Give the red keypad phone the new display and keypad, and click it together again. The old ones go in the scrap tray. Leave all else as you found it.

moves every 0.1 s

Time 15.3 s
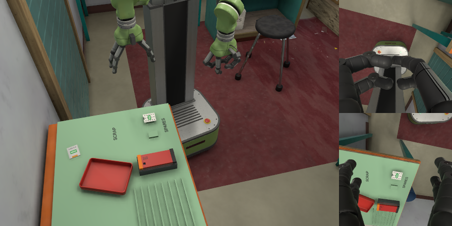C548 R466658460500600500591500541126t518426647i518574647m482574647r482426647e477620532 L549677466500600499409500459000t500500646i518488609m482489609r482511609e561634540

L510503501498502498500t500502502i500501499
L513505502497503497500t500500501
L516507502496504496500
L520508501495505495500
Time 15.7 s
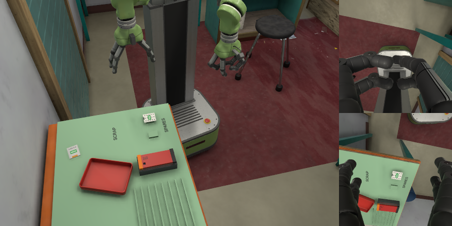C548 R466658460500600500591500542126t518426647i518574647m482574647r482426647e477620532 L555679466505600495407503464000t500501647i518489608m482489609r482511609e562636543

L523509502495505494500
L525509502494506494500
L527509501493507493500
L529509501492508492500
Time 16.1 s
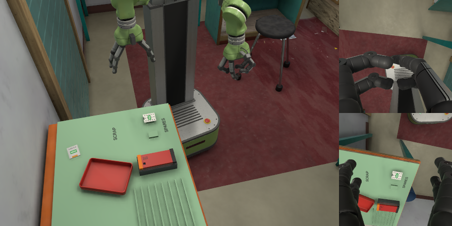C548 R466658460500600500591500541126t518426647i518574647m482574647r482426647e477620532 L566684466514598485404509473000t500501647i518489608m482489609r482511609e565639549

L530508502491508491500
L531506502490508491500
L531505502489509490500
L531503503488510489500
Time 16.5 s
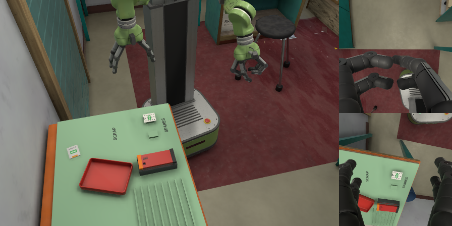C548 R466658460500600500591500541126t518426647i518574647m482574647r482426647e477620532 L579686465523593470403518482000t500501647i518489608m482489609r482511609e567642560

L530499504487510489500
L528496504487510489500
L526492504486510488500
L524488505484510487500
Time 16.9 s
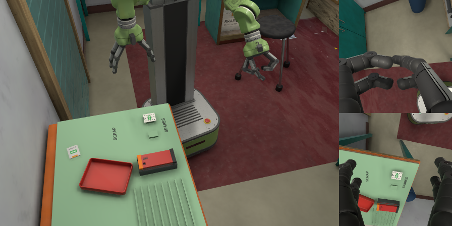C548 R466658460500600500591500541126t518426647i518574647m482574647r482426647e477620532 L591684466531580449405532492000t500501647i518489608m482489609r482511609e568644574

L522484504483509486500
L519479500483508485500
L514476495483508484500
L509475490482508483500
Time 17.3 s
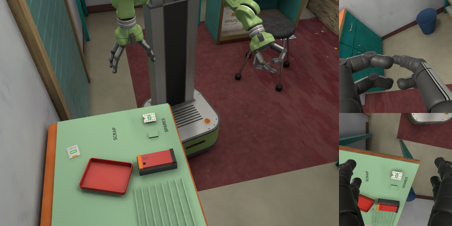C548 R466658460500600500591500541126t518426647i518574647m482574647r482426647e477620532 L600674464539554425415552494000t500501647i518489608m482489609r482511609e567644587

L502475485481510484500
L495475483481512484500
L487475485481513484500
L478476488482516485500
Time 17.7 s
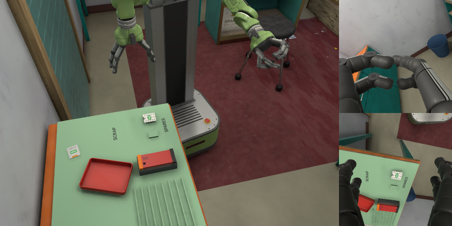C548 R466658460500600500591500542126t518426647i518574647m482574647r482426647e477620532 L597662457532522408428569491000t500501647i518489608m482489609r482511609e566643590

L470477492483518486500
L466476494483520487500
L464473495483521486500
L466467495483521485500
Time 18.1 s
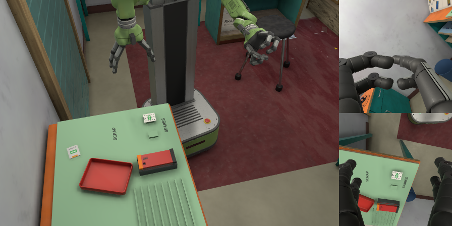C548 R466658460500600500591500542126t518426647i518574647m482574647r482426647e477620532 L581649454505493400442581491000t500501647i518489608m482489609r482511609e566643592

L468464494483522484500
L470462495484522482500
L471466498486522480500
L473474502490522480500
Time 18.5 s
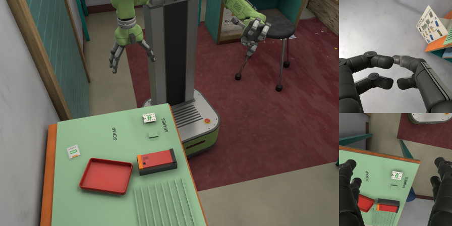C548 R466658460500600500591500541126t518426647i518574647m482574647r482426647e477620532 L569635452474476406459591488000t500501647i518489608m482489609r482511609e566644585

L475484506493522480500
L477493509496521479500
L482501511499520478500
L488508514503519478500
